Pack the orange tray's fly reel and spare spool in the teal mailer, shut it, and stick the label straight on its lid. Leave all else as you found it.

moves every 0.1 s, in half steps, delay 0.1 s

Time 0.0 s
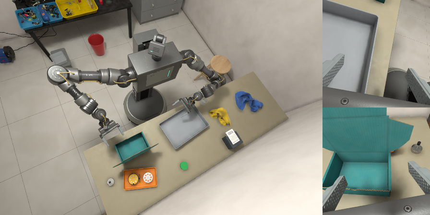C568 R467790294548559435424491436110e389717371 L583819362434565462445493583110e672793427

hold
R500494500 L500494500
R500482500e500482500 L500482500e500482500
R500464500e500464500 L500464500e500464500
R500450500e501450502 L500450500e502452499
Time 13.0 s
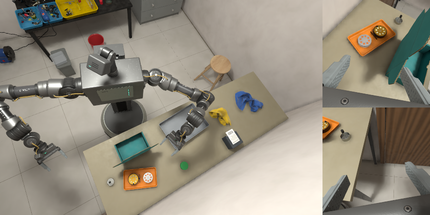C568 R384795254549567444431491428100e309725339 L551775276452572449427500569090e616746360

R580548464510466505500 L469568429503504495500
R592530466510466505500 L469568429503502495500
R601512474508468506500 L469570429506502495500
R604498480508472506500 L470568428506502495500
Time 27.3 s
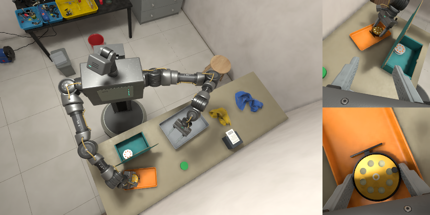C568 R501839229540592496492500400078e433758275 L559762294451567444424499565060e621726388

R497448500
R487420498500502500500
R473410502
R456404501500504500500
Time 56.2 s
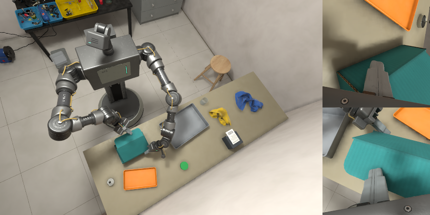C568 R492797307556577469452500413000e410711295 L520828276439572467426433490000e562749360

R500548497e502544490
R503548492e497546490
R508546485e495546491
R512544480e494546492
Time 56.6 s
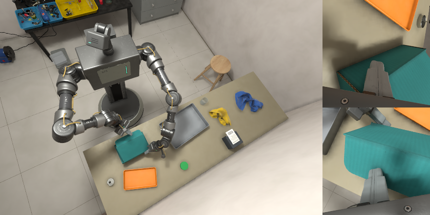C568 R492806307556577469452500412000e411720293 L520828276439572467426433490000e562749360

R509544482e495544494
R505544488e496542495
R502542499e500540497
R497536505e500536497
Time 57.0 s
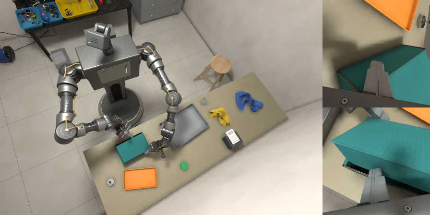C568 R494815304556577469452500412000e410728292 L520828276439572467426433490000e562749360

R497522505e498520501
Re500510497
hold
hold
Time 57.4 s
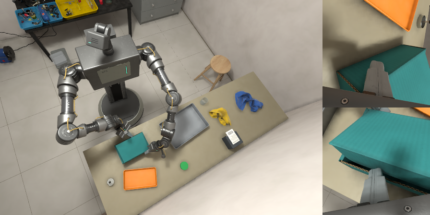C568 R493819306556577469452500412000e410733292 L520828276439572467426433490000e562749360

hold
R493494514
R486482527
R488452526e511448507
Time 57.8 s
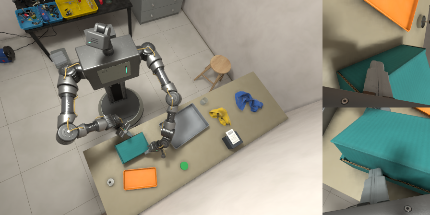C568 R492818308556577469452500413000e410733292 L520828276439572467426433490000e562749360

R497426508e505422509
R507428468e481434506
R512450434e457466499 L502496499
R510486426e459500495 L509484495
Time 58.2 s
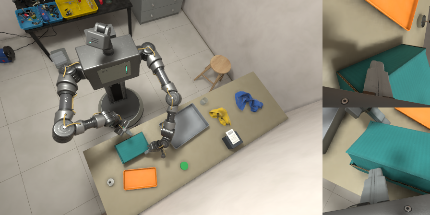C568 R492806306556577468452500413000e410722293 L520828276439572467426433490000e561749360

R506516439e471524493 L520468493
R502542472e486540493 L531458500496500493500
R497552500e493544495 L536454509491498487500
R495554512e502546496 L536456517488496476500
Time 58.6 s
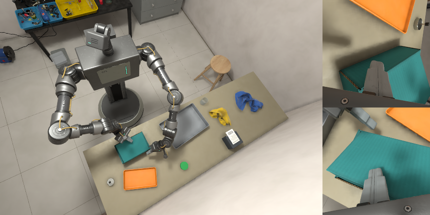C568 R493810296556577469452500412000e404725292 L525821275442573466424436491000e564745361

R493552511e499544498 L534464524485494470500
R495540507e500536497 L532466528483496467500
R495528504e499526498 L532468531483496467500
R498522501e500520497 L533466530483494465500
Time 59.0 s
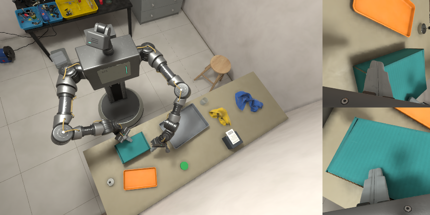C568 R492819297556577469451500413000e404733291 L532814280459579455413452495000e573732367

R500518503e502516499 L532464528483494465500
R498512501e502508499 L532464528481494466500
Re501502502 L532466528483494467500e518464524
L533464530484494466500e518472524
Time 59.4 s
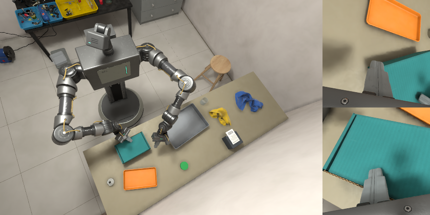C568 R492821297557576468451500413000e404736291 L538806287481580444404474495000e577721373

L532466528484496466500
L528468524484496469500
L524472519486496475500
L513484512493498485500
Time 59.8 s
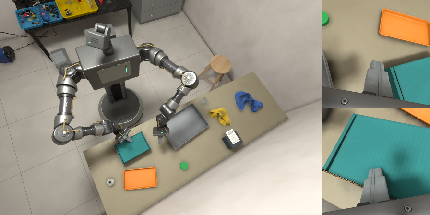C568 R492821297557576468451500413000e404736291 L544799292501575434400496494000e580715377

hold
hold
hold
hold
R498486501
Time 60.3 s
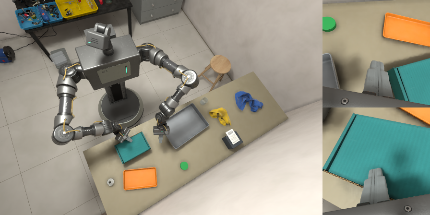C568 R492821297557576468451500413000e404736291 L546798293504574433400500493000e580713378

R497464500
R485442492500502500500
R466438482500506500500
R444438469500512500500e446442504
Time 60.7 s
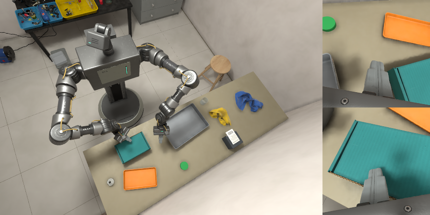C568 R490813297556577468451500413000e403731291 L546798293504574433400500494000e580713378

R432444461500514500500e436444508
R440456467500512500500 L500500500
R456472477500508500500
R480484488
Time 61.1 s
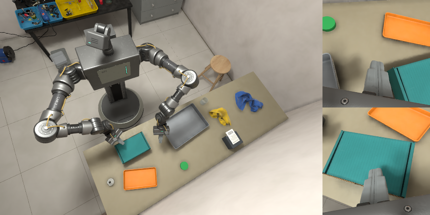C568 R478803290553576463444500417000e391720292 L545798293504574433400500494000e580713378

R495494497501502502500
hold
hold
B501500499
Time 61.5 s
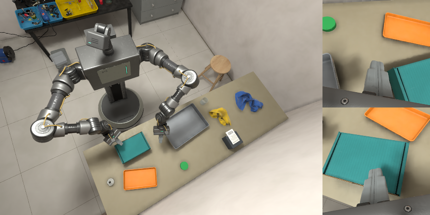C568 R476802289552577463442500418000e388719293 L546798293504574433400500494000e580713378

B508500490
B520500473
R498504494 L498502494 B534499457
L497506487 B543499451
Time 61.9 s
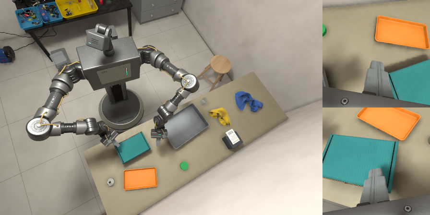C568 R469801284550577459437499422000e383719292 L539797284500574432400500500000e579713368

L498506488 B547498446
R500502497 B544499447
B537499455
B524500471
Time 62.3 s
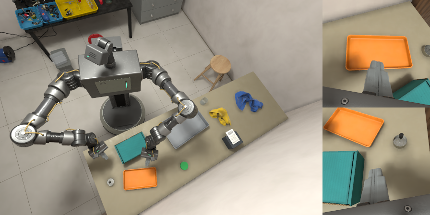C568 R452803262543577453426500433000e368719287 L520799251489574434401500516000e573713331

L501496507 B510501488
R505496506 L506496508
hold
hold
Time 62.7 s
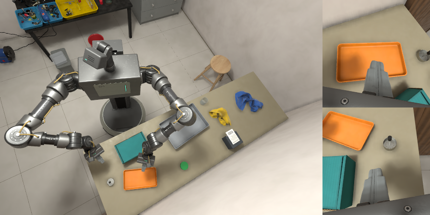C568 R448802259542577451424500435000e364719285 L517798246487574434402500519000e571713319

hold
hold
hold
hold
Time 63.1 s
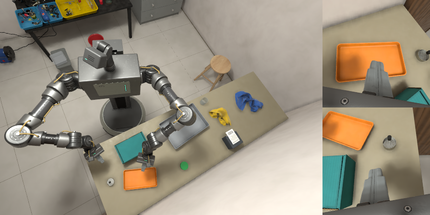C568 R447802259541577451423500436000e363719286 L516798245487574434402500519000e571713319

hold
hold
L503500500500500500538 B500500500
L521502509498496504500
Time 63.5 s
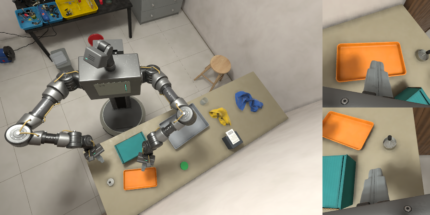C568 R448802259541577451423500436000e363719286 L516798246487574434402500519000e571713319

L545502522497490508500
L572504538495484512500e581534549
L593506547493480514500e595542566
L602508549493478514500
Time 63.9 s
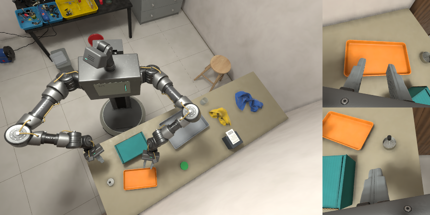C568 R447802259541577451423500436000e363719286 L526799251488571431401494511038e580716324

L600506549492476515500
L598506550492476515500
L599506552492478515500e577532600
L601506551493478516500e573544611
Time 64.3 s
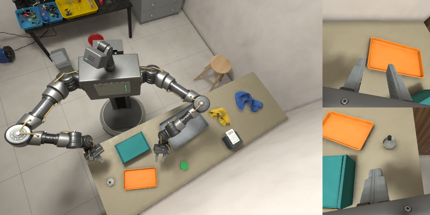C568 R447802259541577451423500436000e363719286 L547800262493566425401484495038e599723342

L601506551493478516500e566552615
L601506551492478515500e555546616
L600506549492478515500e542534614
L601506551492478515500e535528612
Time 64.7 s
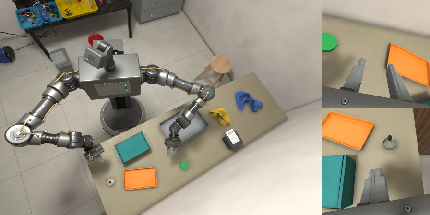C568 R448802259541577451423500436000e363719286 L568801272498561421406472481038e612732365

L600504549492478515500
L602508552492476515500
L601506551492478515500
L601506551493478516500
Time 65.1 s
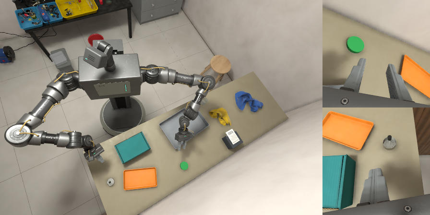C568 R448802259541577451423500436000e363719286 L588803283504557418414461468038e617738388

L601506551493478516500
L601506551492476515500
L602506552492476515500
L599506552492478515500
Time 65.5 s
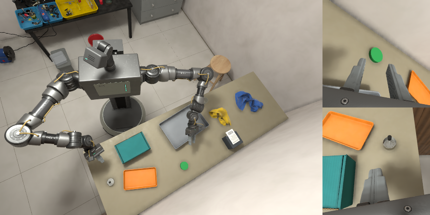C568 R447802259541577451423500436000e363719286 L609804294512553416424450458038e617740407

L602508552492478515500
L601508551492478515500e487508553
L599506552492478515500
L602506552493476516500
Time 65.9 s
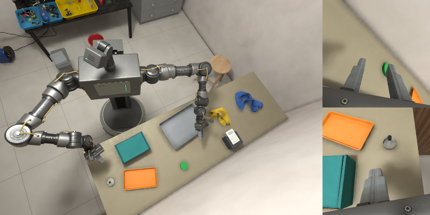C568 R447802259541577451423500436000e363719286 L630805305519550415438439450038e615741419

L601508553495476515500
L601506551492478515500
L602508552492478515500e493510519
L601508553492478515500
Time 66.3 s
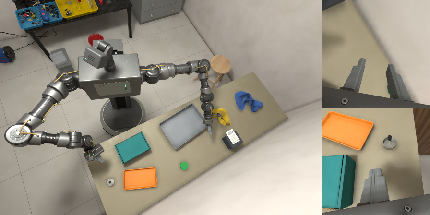C568 R447802259541577451423500436000e363719286 L651807316527548416454430445038e613742425

L601508553493476514500
L601508553495476515500
L599506552493476516500
L601508553492478515500
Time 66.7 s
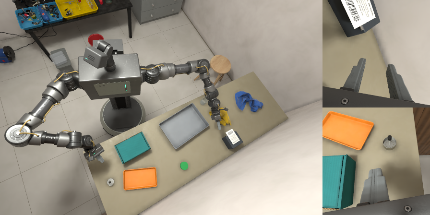C568 R448802259541577451423500436000e363719286 L672809327535547419471423443038e613744426

L595506550493478514500e513492463
L576504540495482510500e512488461
L550504525497488508500e508492467
L524502513
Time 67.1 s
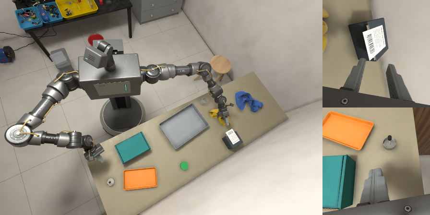C568 R448802259541577451423500436000e363719286 L689810336542547422486419443038e615742420

hold
hold
hold
hold
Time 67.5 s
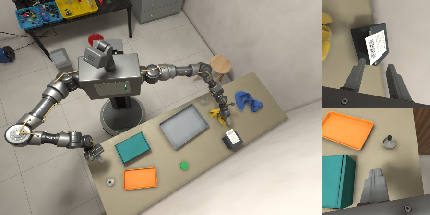C568 R448802259541577451423500436000e363719286 L691810337542547422488418444038e615742417

L508512491491492508500
L513524481482486518500
L515532474477484522500e509528408
L514534473475486524500e501548415
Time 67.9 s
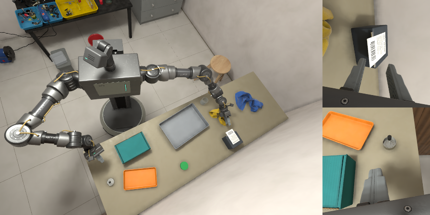C568 R447802259541577451423500436000e363719286 L693813335543544421498413450038e616743411

L512536468477486525500
L516532466477488522500
L517522464483492514500
L517516464
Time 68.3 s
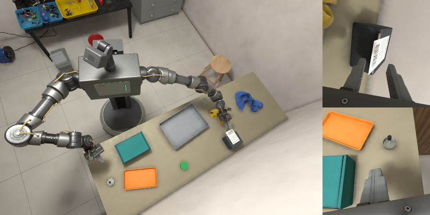C568 R447802259541577451423500436000e363719286 L696820328544538418516407465038e615756395

L520504465
L518504474500496500500
L515502487500496500462e490520485
L508500494e499502493
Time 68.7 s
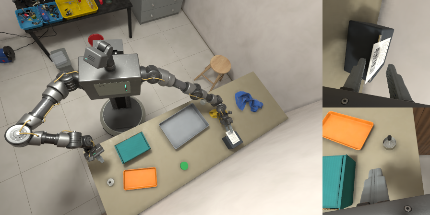C568 R447802259541577451423500436000e363719286 L700821322545537419518407467038e610773388

Le500498497
hold
hold
hold
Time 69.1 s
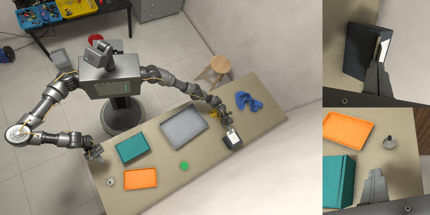C568 R448802259541577451423500436000e363719286 L700821321545537419518407467000e610773387

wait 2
L494490508500502500500e521454524
L488482520
L483468533
L482456534
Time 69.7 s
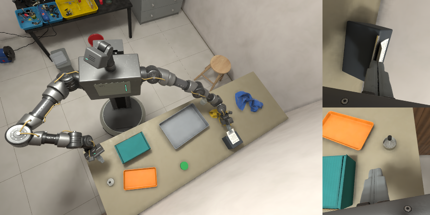C568 R448802259541577451423500436000e363719286 L700820322545537419518407467000e613766391

L481444530
L474440522
L448446507500510500500
L417460489500520500500
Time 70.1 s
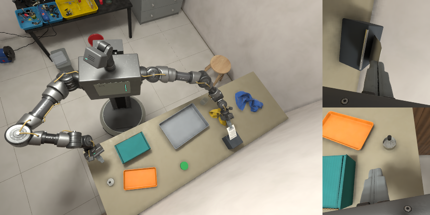C568 R447802259541577451423500436000e363719286 L696811328545537419518407467000e617747405

L397478475500526500500
L389490468498528501500
L385496464500528503500
L386496465500528503500
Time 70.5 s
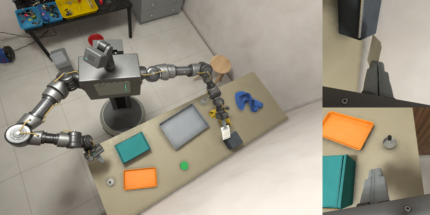C568 R447802259541577451423500436000e363719286 L676804325532537413512407465000e615739417

L385496467500528500500
L383498468500528500500
L386496468498528501500
L386496468498528501500
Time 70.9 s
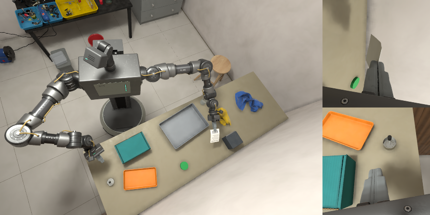C568 R448802259541577451423500436000e363719286 L653803318515537408506407463000e614736421

L385498469498528501500e500500503
L383496471500528500500e500504503
L382496472500528500500
L384498475501528502500
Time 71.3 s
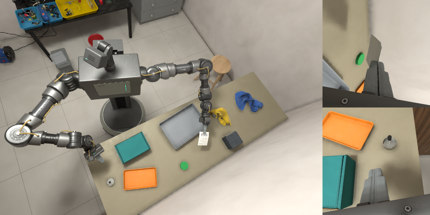C568 R448802259541577451423500436000e363719286 L630802311497536407499407464000e614735421

L383498476500528503500
L384496478498528501500
L384498481500528500500
L387496481500528500500
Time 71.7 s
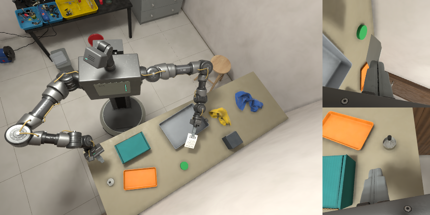C568 R448802259541577451423500436000e363719286 L606802306479536409493407465000e615736419

L385498482500528500500
L385498482498526501500
L385498482498526501500
R503500503 L384498484500528500500
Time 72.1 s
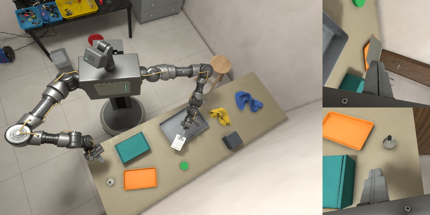C568 R447802259541577451423500436000e363719286 L582801302462536415486407467000e616739413

R517500517500496500500 L385498485500528500500
R533500532500492500500 L385496485500528500500
R546500545500488500500 L388498485500526500500
R551500551500488500500 L388498485498526501500e497524426
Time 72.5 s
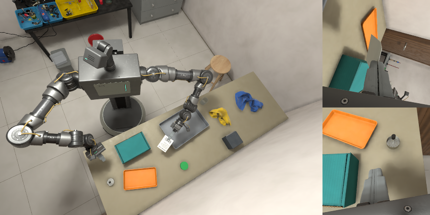C568 R451802262542577452425500434000e366719285 L558801299446536424480407471000e617744403

R554500554500486500500 L385498485498526501500
R553500552500486500500 L385496485500528500500
R552500555500486500500e563488491 L383498486500528500500
R552500555500486500500e567488493 L386498487500528500500
